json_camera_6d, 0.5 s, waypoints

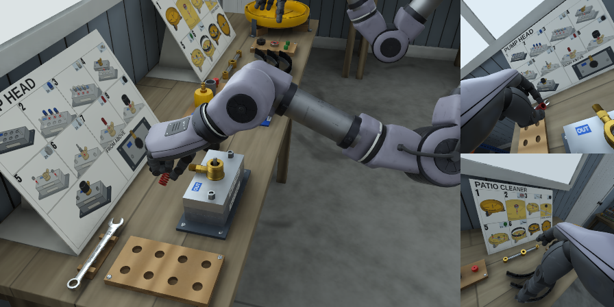R 113 -407 1239, -31 82 47, -40 -56 72, 96, tips 15 -12 123, 26 105 124, 5 106 125, -16 106 122, -40 102 103. L -112 32 763, -19 73 65, 98 21 4, 2, tips 14 -34 124, 21 -58 125, 5 -45 63, -12 -43 56, -28 -40 51. Base. Camera 1474, 0 -81 -59
{"right": {"position": [0.113, -0.407, 1.239], "rotation": [-0.861, -0.037, -0.506, -0.400, -0.564, 0.722], "gripper": 0.096, "thumb": [0.015, -0.012, 0.123], "index": [0.026, 0.105, 0.124], "middle": [0.005, 0.106, 0.125], "ring": [-0.016, 0.106, 0.122], "little": [-0.040, 0.102, 0.103]}, "left": {"position": [-0.112, 0.032, 0.763], "rotation": [0.112, -0.644, 0.757, 0.976, 0.214, 0.037], "gripper": 0.002, "thumb": [0.014, -0.034, 0.124], "index": [0.021, -0.058, 0.125], "middle": [0.005, -0.045, 0.063], "ring": [-0.012, -0.043, 0.056], "little": [-0.028, -0.040, 0.051]}, "base": [0.000, 0.000, 0.000]}

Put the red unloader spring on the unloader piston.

{"right": {"position": [0.113, -0.407, 1.239], "rotation": [-0.861, -0.037, -0.506, -0.400, -0.564, 0.722], "gripper": 0.096, "thumb": [0.015, -0.012, 0.123], "index": [0.026, 0.105, 0.124], "middle": [0.005, 0.106, 0.125], "ring": [-0.016, 0.106, 0.122], "little": [-0.040, 0.102, 0.103]}, "left": {"position": [-0.080, 0.004, 0.778], "rotation": [-0.363, -0.830, 0.422, 0.882, -0.161, 0.442], "gripper": 0.000, "thumb": [0.017, -0.050, 0.119], "index": [0.020, -0.043, 0.119], "middle": [0.005, -0.045, 0.063], "ring": [-0.012, -0.043, 0.056], "little": [-0.028, -0.040, 0.051]}, "base": [0.000, 0.000, 0.000]}
